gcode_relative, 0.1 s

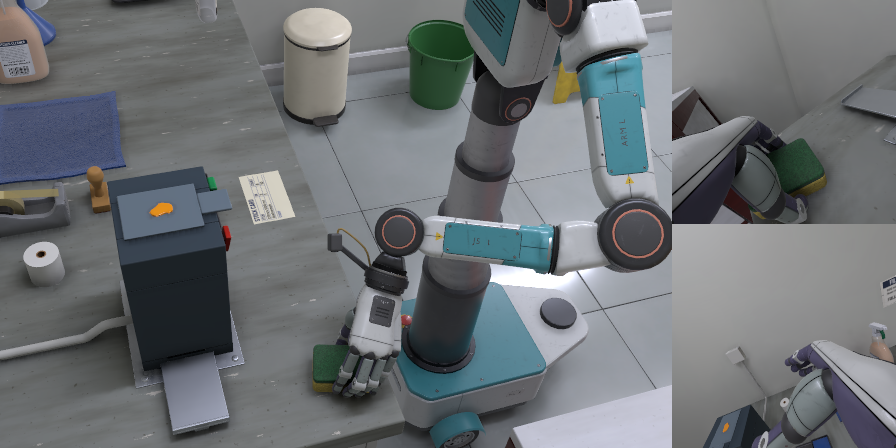R 511 -29 455, 39 81 -43, 91 -41 4, 93, tips 15 -10 122, 21 103 119, 4 105 123, -13 105 119, -28 101 98. L 453 441 22, 35 0 -94, -28 -95 -10, 64, tips 15 -7 122, 21 -84 123, 4 -87 123, -12 -84 119, -28 -87 105. Camera 704 1041 1004, -24 -65 -72, -95 30 5

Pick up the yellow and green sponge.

T2 G91 G1 X0.0 Y0.0 Z0.0 A0.0 B0.0 C0.0 S58.4
T2 M100 (thumb) -0.1 -2.1 0.0
T2 M100 (little) 0.1 2.9 1.0
